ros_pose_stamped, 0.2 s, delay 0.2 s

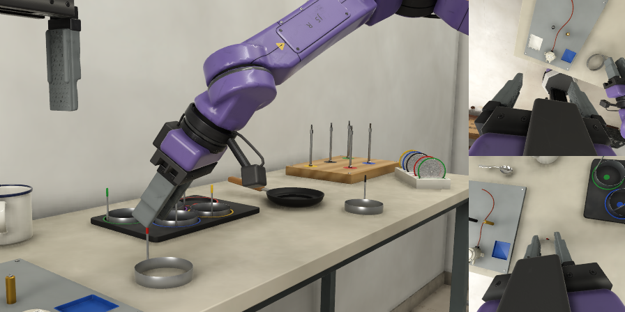R 550 108 82, 55 16 -82, 28 -96 0, 30. L 480 338 235, 0 0 -100, 12 -99 0, 94. Camera 55 592 250, 59 -79 -14, -80 -60 1
right_pose: {position: {x: 0.5498, y: 0.1084, z: 0.0821}, orientation: {x: -0.944, y: -0.134, z: -0.299, w: 0.042}}
right_gripper: {position: 0.0302}
left_pose: {position: {x: 0.4796, y: 0.3377, z: 0.2347}, orientation: {x: -0.998, y: -0.059, z: 0.002, w: 0.000}}
left_gripper: {position: 0.0940}

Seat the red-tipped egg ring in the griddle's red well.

right_pose: {position: {x: 0.5565, y: 0.1104, z: 0.0601}, orientation: {x: -0.944, y: -0.134, z: -0.300, w: 0.043}}
left_pose: {position: {x: 0.4799, y: 0.3377, z: 0.2344}, orientation: {x: -0.998, y: -0.059, z: 0.002, w: 0.000}}
